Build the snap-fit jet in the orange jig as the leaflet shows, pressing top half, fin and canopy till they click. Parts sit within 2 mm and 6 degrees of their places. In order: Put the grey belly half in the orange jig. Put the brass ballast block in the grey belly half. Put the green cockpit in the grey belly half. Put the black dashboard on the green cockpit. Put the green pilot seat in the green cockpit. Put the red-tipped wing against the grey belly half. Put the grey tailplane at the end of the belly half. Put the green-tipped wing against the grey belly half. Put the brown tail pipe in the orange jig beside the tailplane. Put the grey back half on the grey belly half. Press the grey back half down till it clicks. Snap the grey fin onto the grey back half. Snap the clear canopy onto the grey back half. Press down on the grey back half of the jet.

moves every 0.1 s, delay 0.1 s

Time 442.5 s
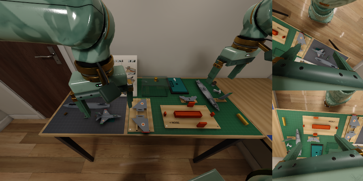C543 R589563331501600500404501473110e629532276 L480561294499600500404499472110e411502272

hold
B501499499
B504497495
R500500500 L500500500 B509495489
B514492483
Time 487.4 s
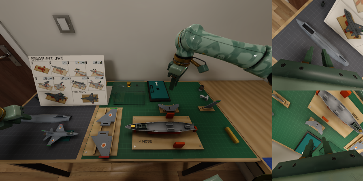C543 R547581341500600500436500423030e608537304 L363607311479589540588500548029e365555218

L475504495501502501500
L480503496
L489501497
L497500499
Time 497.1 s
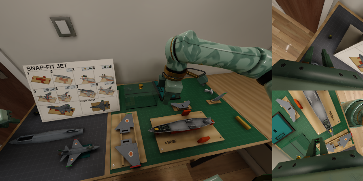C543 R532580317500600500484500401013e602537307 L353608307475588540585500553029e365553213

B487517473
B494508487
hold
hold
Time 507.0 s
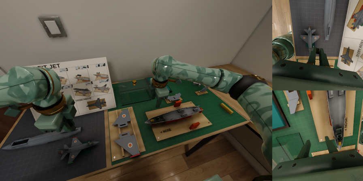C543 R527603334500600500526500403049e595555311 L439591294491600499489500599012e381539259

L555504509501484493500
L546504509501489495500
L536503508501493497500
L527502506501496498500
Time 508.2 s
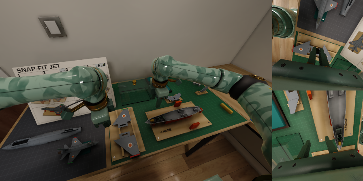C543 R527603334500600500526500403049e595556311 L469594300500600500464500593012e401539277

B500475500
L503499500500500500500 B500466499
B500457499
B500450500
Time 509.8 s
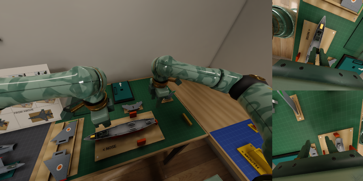C543 R527603334500600500526500403049e594556311 L469594300500600500464500593012e400539277

hold
hold
hold
hold
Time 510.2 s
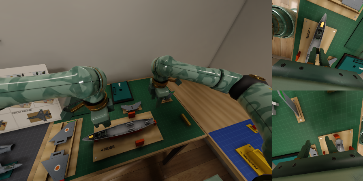C543 R527603334500600500526500403049e595556311 L469594300500600500464500593012e401539277

L498501498499500502500
L494503496498501505500
L492505494497502510500
L490506493495503515500
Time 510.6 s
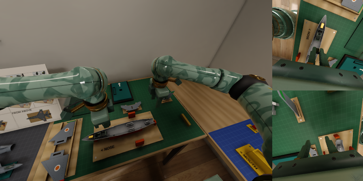C543 R527603334500600500526500403049e595556311 L468595299497600498465500594012e401538277

L489509493493504520500
L488512493492505523500
L490513495493504522500
L493511497495503519500
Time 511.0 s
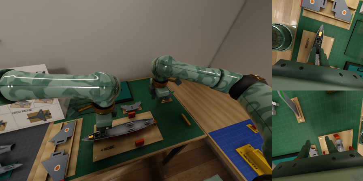C543 R527603334500600500526500403049e594556311 L463600296467594490471500596012e415531283

L496510498497502511500
L499509499499501504500
L500506499
L500502500
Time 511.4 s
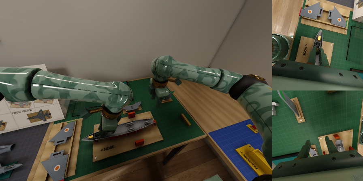C543 R527603334500600500526500403049e595556311 L461604296454588487473500596012e421531285

hold
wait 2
L500500499
L501501499
L501502499
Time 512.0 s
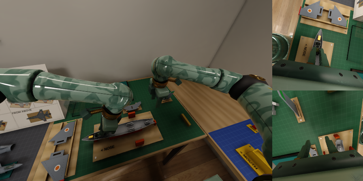C543 R527603334500600500526500403049e595556311 L461604296454588487473500596012e421531285

L501503500
L501504500
L500504499
L500504499501500500500e498507500
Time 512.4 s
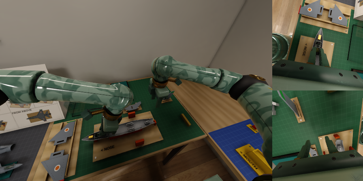C543 R527603334500600500526500403049e595556311 L462605296454588487473500596012e421532285

L500504500
L500503500
L500502499
L500501499
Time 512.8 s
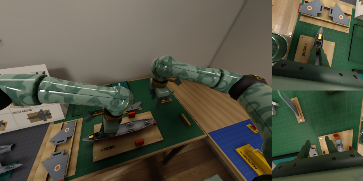C543 R527603334500600500526500403049e595556311 L462607296454588488473499596012e421535285

hold
hold
L500500500500500500508
hold
hold
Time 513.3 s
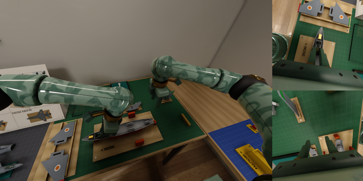C543 R527603334500600500526500403049e595556311 L462608296454588488473499596020e421535286

hold
L500497499
L500493499
L499485499500500500540
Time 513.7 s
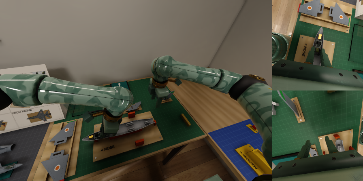C543 R527603334500600500526500403049e595556311 L462607296454588488473499596020e421535285

L498476499500498500500
L493472496501492498500
L485475492502484495500
L476482489503476493500
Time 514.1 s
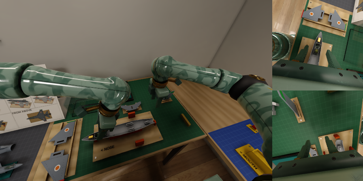C543 R527603334500600500526500403049e594556311 L459598295457589486466499594060e419527284

L471489487504472493500e455493477
L470495487504472493500
L470498487505471493500
L470501488506471494500
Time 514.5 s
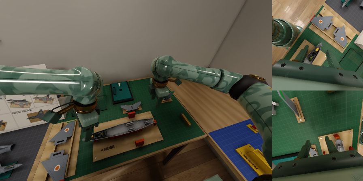C543 R527603334500600500526500403049e595556311 L448594290474594478432499574060e401523275

L470503488507472495500
L469504489507472495500
L469505489508472496500
L469507490509471497500
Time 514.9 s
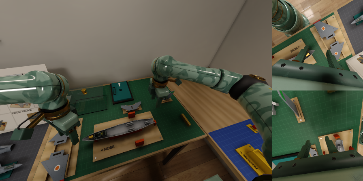C543 R527603334500600500526500403049e595556311 L433595285493598482406500535060e380525255

L470509490509472498500
L472513491508472499500
L473516492508472499500
L477520494508475500500
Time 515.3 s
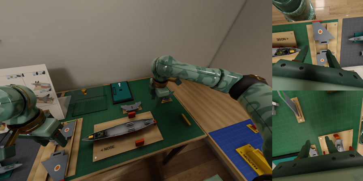C543 R527603334500600500526500403049e595556311 L423600282500600491400500500060e371529241

L483522495507480501500
L490520497504487501500
L495515499502494501500
L498509500501498501500
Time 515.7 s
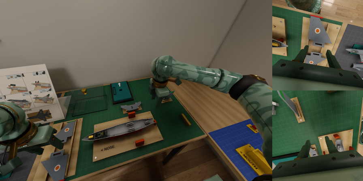C543 R527603334500600500526500403049e595556311 L416609280500600500403500474060e367535231

L500504499
hold
hold
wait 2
L500503500
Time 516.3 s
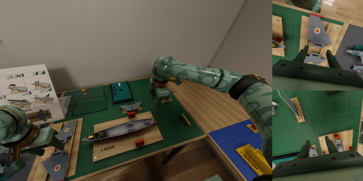C543 R527603334500600500526500403049e595555311 L416610280499600500404500473060e367536231

L500507500
L500512499
L500516499499499499500
L500517499
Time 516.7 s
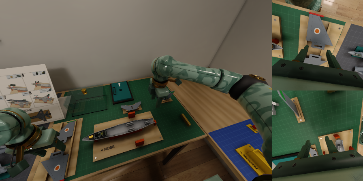C543 R527603334500600500526500403049e595555311 L416614280500600500404499473060e367537231

L500514499
L500508500
L500504500
hold
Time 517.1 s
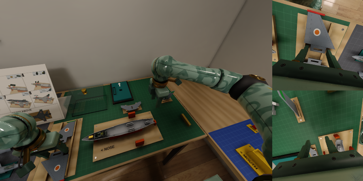C543 R527603334500600500526500403049e595556311 L416619280500600499404500473060e367540232

hold
L500499499500500500484
hold
hold
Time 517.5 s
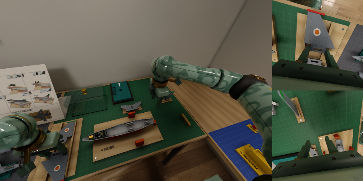C543 R527603334500600500526500403049e595555311 L416620280500600499404500473049e367540232

L501500500
L501500500500500500495
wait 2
L501495500
L501489500
L502480500
L504473500
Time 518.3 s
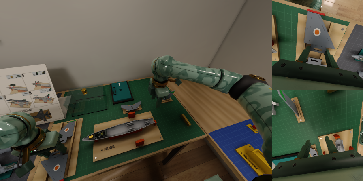C543 R527603334500600500526500403049e595555311 L416617280500600499404500473049e367539232

L516470504
L530471509
L542477512
L547483513
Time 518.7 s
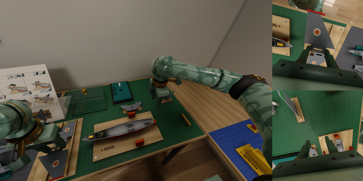C543 R527603334500600500526500403049e595556311 L425605282500600499404500473049e371532241

L550488514
L551491514
L552494515
L551495515
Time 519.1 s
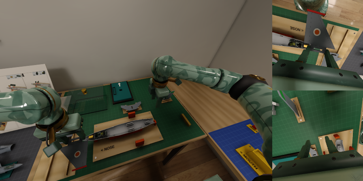C543 R527603334500600500526500403049e595555311 L443601288499600499404499473049e381527257

L551496515
L552497515
L552499515
L551501515
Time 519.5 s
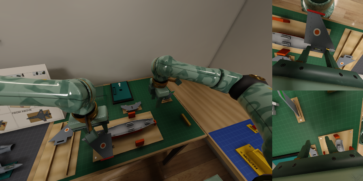C543 R527603334500600500526500403049e595555311 L464599294499600499404499473049e399523273

L551503515
L548506515
L540511512
L529515509
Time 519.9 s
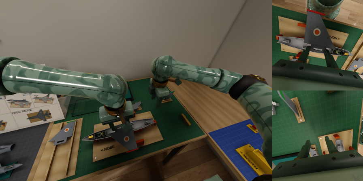C543 R527603334500600500526500403049e594555311 L487601301499600499404499473049e422525284

L516515505
L505511503e503513503
L500506501500500499500
L500502500500500499500
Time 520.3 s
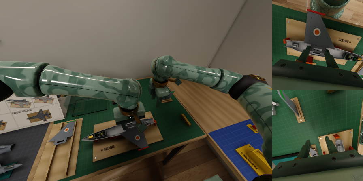C543 R527603334500600500526500403049e594555311 L493606302500600500404499473049e426529286

L500500500
hold
hold
hold
L500501499
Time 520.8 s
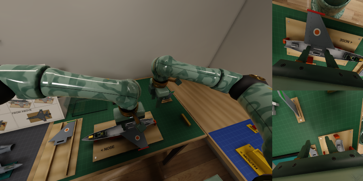C543 R527603334500600500526500403049e595556311 L493607303500600500404500473049e426530286

L500502499501500501500
L500503499
L500503499501500501500
L499504499
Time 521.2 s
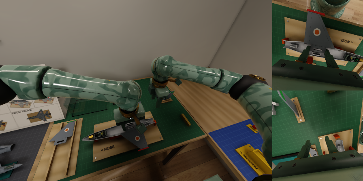C543 R527603334500600500526500403049e595556311 L493608303499600500404500473049e426530286

L499505500
L500505500
L500504500
L500503499
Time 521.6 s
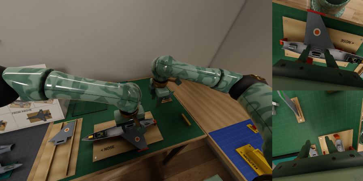C543 R527603334500600500526500403049e595556311 L493610303499600501404499473049e427531286

L500502499
hold
L500501500
hold
hold
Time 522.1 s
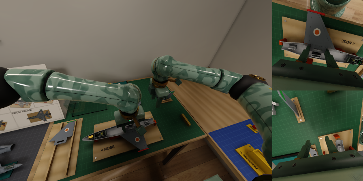C543 R527603334500600500526500403049e595556311 L493611303499600501404500473049e427532287

L500500500500500501510
L500500500500500501508
L500499499
R495499500 L500495499
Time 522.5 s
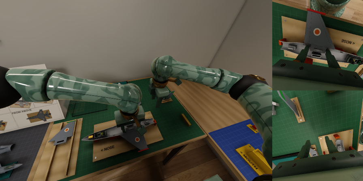C543 R527603334500600500526500403049e595556311 L493611303499600500404499473057e427532287

R489500500 L499489499500500500503
R482501501 L494481499
R476501502 L486476498
R467502504 L471478495
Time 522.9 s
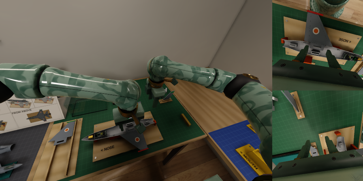C543 R521603335500600500526500403049e591556312 L491605302499600501404499473060e426529286

R460503504500499500500 L456484492
R455505504 L447491491
R456506504 L444495490500500500500
R464508504 L443498490
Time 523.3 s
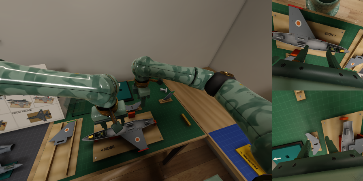C543 R505605337501600499527499404049e576557317 L473599300499600501404499473060e411524280

R472510503 L443500490
R483509501 L443502491e453510464
R492507501 L443503491
R497504500 L443504490
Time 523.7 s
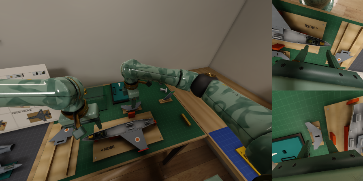C543 R495609338501600500527499404049e564559319 L450599296500600501404500473060e390525266

L444505490
R500500499 L444508491
L446512491500500500500
L453515492
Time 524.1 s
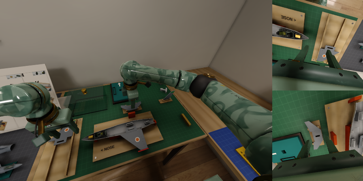C543 R494610338500600500527500404049e563560319 L426602292500600500404500473060e374530248

L464516494
L478515497
L490512498
L497507499
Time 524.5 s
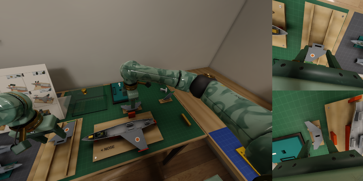C543 R494610338500600500527500404049e564560319 L414608290500600500404501473060e368536236

hold
hold
hold
R501503500
R501507500
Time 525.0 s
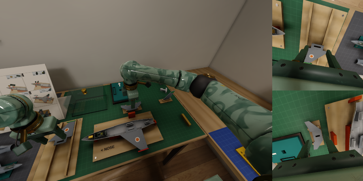C543 R494610338500600500527500404049e564560319 L413610290500600500404500473060e368536236

R501514499
R500518499
R501518499500499501500
R501515500e501514495
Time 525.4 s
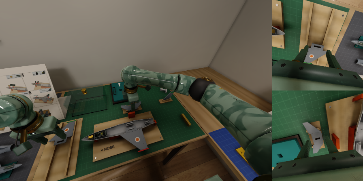C543 R494616338500600500527500404049e564563318 L413610290500600500404500473060e368536236

R501510500501500500500
R500505500
hold
R500500499
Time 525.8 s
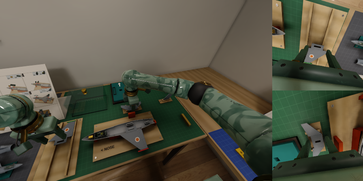C543 R495620338500600501527500404049e564567316 L413610290500600500404500473060e368537236

R500499499500500500482
hold
hold
hold
